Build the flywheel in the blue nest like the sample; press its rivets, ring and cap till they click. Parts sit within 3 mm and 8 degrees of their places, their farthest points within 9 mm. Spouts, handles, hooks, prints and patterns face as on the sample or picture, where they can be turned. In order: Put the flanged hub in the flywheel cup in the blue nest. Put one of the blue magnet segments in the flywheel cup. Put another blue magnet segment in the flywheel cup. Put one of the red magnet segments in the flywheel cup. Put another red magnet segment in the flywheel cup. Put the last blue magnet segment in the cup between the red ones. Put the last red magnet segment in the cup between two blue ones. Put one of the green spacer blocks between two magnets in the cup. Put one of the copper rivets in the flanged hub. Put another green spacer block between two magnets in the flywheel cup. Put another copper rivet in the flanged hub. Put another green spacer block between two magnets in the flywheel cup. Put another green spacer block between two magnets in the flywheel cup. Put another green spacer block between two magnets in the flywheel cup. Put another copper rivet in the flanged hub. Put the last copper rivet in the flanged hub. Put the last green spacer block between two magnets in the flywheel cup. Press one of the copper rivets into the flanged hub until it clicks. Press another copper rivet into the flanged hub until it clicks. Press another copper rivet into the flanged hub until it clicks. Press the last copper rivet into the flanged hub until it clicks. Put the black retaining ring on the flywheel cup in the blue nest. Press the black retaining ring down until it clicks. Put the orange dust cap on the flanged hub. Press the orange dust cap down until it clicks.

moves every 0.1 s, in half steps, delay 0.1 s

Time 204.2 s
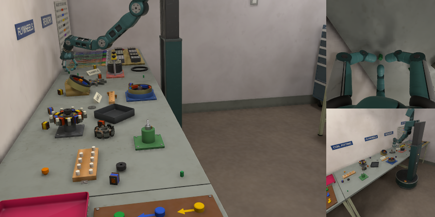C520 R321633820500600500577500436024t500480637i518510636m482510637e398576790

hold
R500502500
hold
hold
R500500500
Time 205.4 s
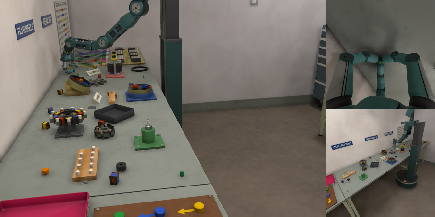C520 R321635820500600500577500436012t500485637i511507637m487507637e398576790

Rt500502500i499500500m501500500
Rt500502497i495497495m505497495
Rt500506494i490494491m510494491
Rt500508493i487493489m513492489
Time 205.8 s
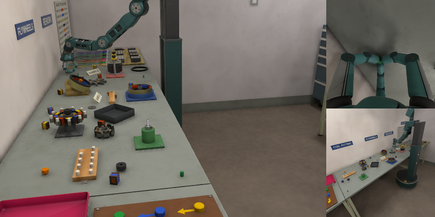C520 R321635820500600500577500436007t500487636i510505636m490506636e398576790

Ri489493491
Rm512493491
Rt500507495
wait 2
R500496500
R500482500e500482500
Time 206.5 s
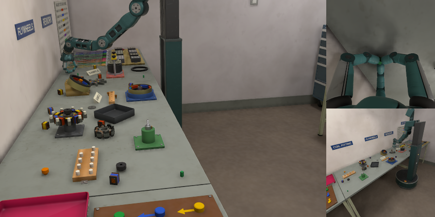C520 R321635820500600500577500436006t500488635i509505635m490506635e398576790

R500464500e500464500
R500450500e500454500
R502448499e500456500
R500450500e500456500
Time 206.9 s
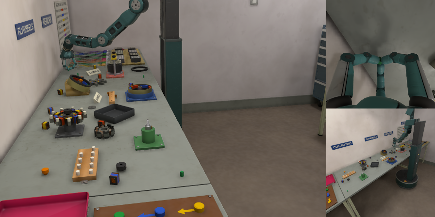C520 R321629820500600500577500436006t500488635i509505635m490506635e398570790

R500460500e500456500
R500476500e500462500
hold
hold
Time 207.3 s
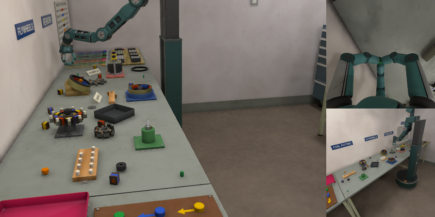C520 R321620820500600500577500436006t500488635i509505635m490506635e398561790

hold
hold
hold
R508496477500498500500
